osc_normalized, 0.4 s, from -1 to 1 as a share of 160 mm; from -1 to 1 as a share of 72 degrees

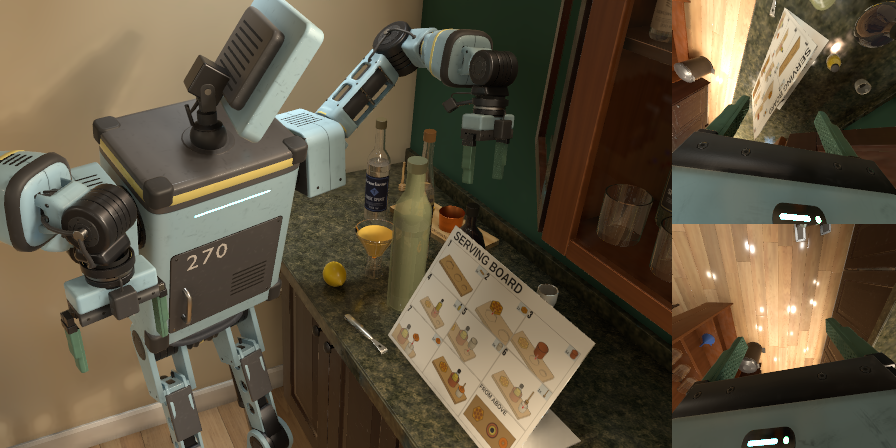R 366 -338 1241, 0 0 -100, 0 100 0, 110. L 388 423 1285, 22 -21 -95, -1 98 -22, 91. Base. Camera 1114 -587 1891, -65 56 -52, 64 77 2

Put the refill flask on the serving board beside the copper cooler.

[0.000, 0.000, 0.000, 0.000, 0.000, 0.000, -1.00, 0.293, 0.103, -0.415, 0.000, -0.063, 0.152, -0.39, 0.002, 0.001, 0.000]
